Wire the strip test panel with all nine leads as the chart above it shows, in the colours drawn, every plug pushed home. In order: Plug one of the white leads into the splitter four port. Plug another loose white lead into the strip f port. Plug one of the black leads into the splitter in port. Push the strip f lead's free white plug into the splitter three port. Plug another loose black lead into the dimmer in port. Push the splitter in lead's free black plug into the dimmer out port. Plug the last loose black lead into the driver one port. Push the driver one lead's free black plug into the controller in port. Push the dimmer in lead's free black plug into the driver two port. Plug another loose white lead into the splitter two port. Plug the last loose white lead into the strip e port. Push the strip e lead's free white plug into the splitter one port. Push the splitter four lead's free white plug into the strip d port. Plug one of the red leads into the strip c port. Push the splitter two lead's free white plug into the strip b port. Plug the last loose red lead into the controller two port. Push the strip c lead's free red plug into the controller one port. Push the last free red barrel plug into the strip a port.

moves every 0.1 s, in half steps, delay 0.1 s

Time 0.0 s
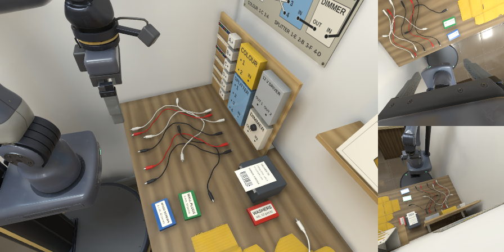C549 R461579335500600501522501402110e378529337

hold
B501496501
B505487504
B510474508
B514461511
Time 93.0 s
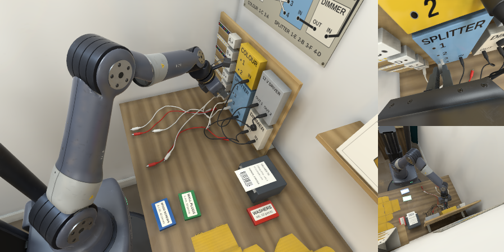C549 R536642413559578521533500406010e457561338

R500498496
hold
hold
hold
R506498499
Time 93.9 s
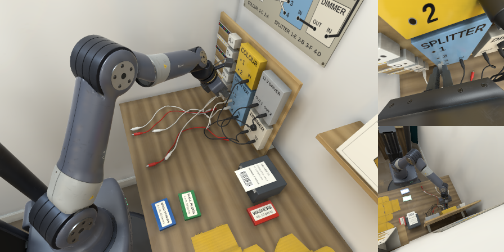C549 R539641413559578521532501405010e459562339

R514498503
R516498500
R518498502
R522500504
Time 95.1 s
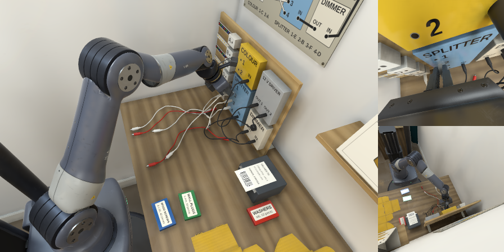C549 R542642415559578521533501406010e461563340

hold
R504498496
R508498497
R514500501
R518502502
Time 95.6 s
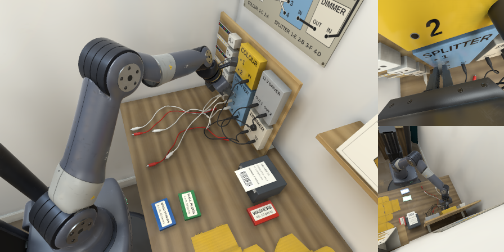C549 R542642415559578521533501406010e461564340

R520504502
hold
R512502499
R504500498
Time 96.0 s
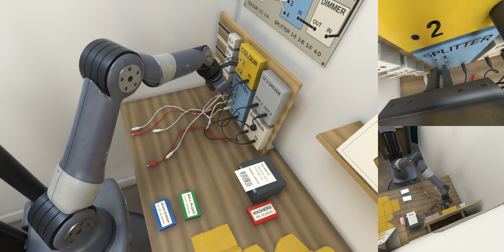C549 R542642415558579521533501405010e462564341

R502500496
hold
hold
R497498494
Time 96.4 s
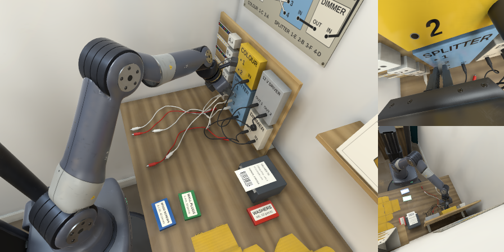C549 R542642415559578521533501405010e461564340

R493496493
hold
hold
R493496493498502502510
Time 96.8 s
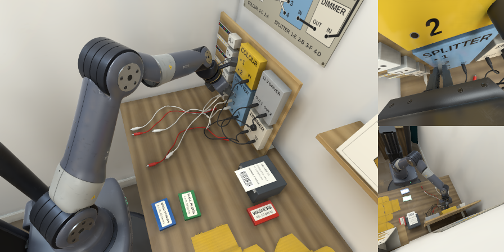C549 R542642415559578522533501406010e461563340

hold
hold
R496498498500500500500
R496496498
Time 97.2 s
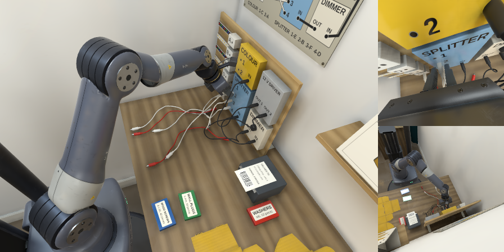C549 R541641414559578521532501405020e460563340

R485482493
R471466487500496500500
R446456483498484504500
R426454481497468508500
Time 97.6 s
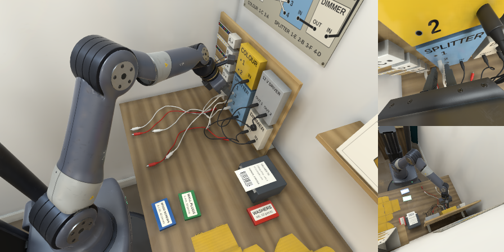C549 R538638413558578521533501406020e458560337

R406462479491450513500
R389472476488434517500
R383476477486426517500
R381478477483422516500
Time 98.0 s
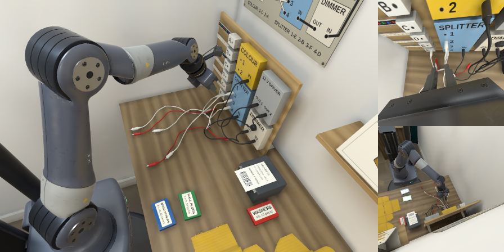C549 R519630409541584534564500423020e448551325

R381480477481422514500
R383484477479420510500
R387490479480418506500
R394498482484418504500
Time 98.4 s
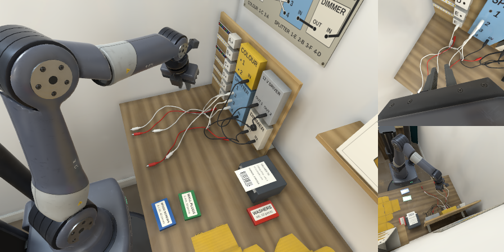C549 R493626404512592538596500471020e441547316

R402508483488416501500
R412518486492416501500
R425528489498416502500
R435538490502416504500
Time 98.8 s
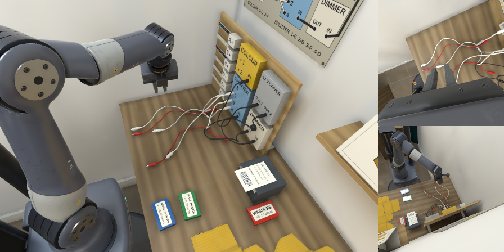C549 R472627401491595530595500531020e438546314

R447546495505416506500
R458556498507416509500
R470564501509418515500
R476568500510420517500
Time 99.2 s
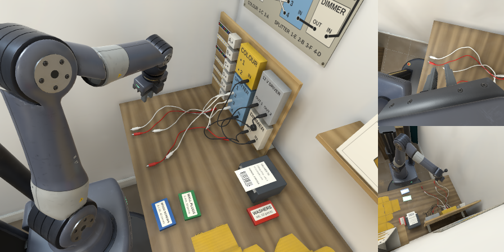C549 R460637400470593521558501581020e441548321

R480572502506420520500
R480574502504420520500
R474584498502424520500
R469584495500434516500
